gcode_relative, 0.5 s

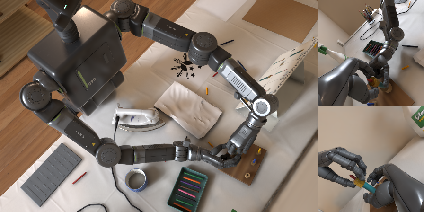R 603 153 80, 41 91 0, 91 -41 0, 28, tips 15 25 125, 24 69 126, 6 68 125, -10 40 66, -21 39 59. L 604 156 127, 0 0 -100, 12 99 0, 32, tips 15 -23 124, 23 -70 125, 6 -71 125, -10 -40 66, -21 -39 60. Base. Camera 794 -282 1270, -41 29 -86, 75 65 -14

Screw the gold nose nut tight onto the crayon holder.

T1 G91 G1 X-1.8 Y-7.3 Z0.4 A0.6 B-0.2 C-0.1 S18.4
T1 M100 (thumb) 0.3 6.5 0.2
T1 M100 (index) 0.0 -7.1 -0.4
T1 M100 (middle) 0.0 -4.9 0.5
T1 M100 (ring) 0.1 0.4 1.1
T1 M100 (little) -0.3 1.0 0.0
T2 G91 G1 X0.0 Y0.1 Z0.6 A0.1 B-0.3 C38.4 S32.2
T2 M100 (thumb) 0.1 2.1 0.0
T2 M100 (index) 0.0 -1.6 0.0
T2 M100 (middle) 0.0 -0.1 1.0
